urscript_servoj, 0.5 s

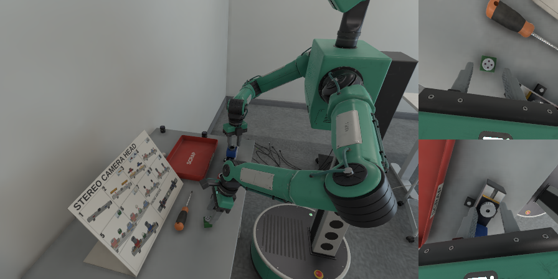R joints 56 14 -81 106 -122 98 138, 442 39 80, 0 0 -100, -79 -62 -1, 40. L joints 47 84 -81 121 -138 56 76, 452 469 55, 36 14 -92, 36 -93 0, 52. Torso joints 748. Base. Camera 313 1031 744, 21 -82 -54, -97 -25 -1
servoj([0.9846, 0.2488, -1.4058, 1.8508, -2.1251, 1.7164, 2.4153]) # right
rq_move(163) # right
servoj([0.8213, 1.4632, -1.4152, 2.1143, -2.4093, 0.9777, 1.3333]) # left
rq_move(134) # left
set_torso([0.748])
set_base([0.000, 0.000, 0.0000])

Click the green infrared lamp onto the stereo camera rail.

servoj([1.1200, 0.4013, -1.4300, 2.0052, -2.0328, 1.7642, 2.4219]) # right
servoj([0.8662, 1.4154, -1.5048, 2.0409, -2.4386, 0.9352, 1.3584]) # left
rq_move(218) # left
set_base([0.000, 0.000, 0.0001])
